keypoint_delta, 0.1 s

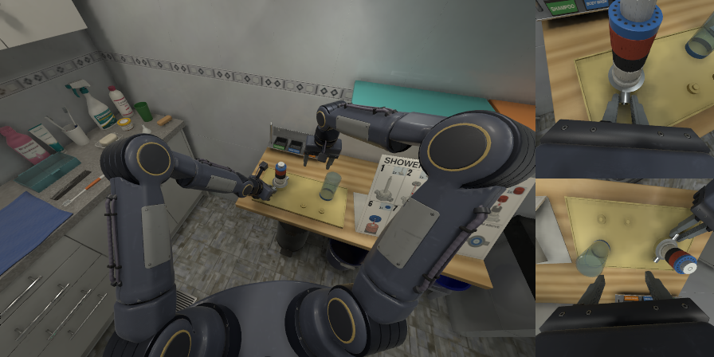R 182 502 494, 2 99 15, -98 -1 19, 72. L 17 653 492, 49 73 47, 69 0 -72, 21. Base. Camera 680, 0 76 65, 100 0 0

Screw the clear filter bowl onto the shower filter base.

R545504487482497547484498467 L500500500486500515514500485 B500500500
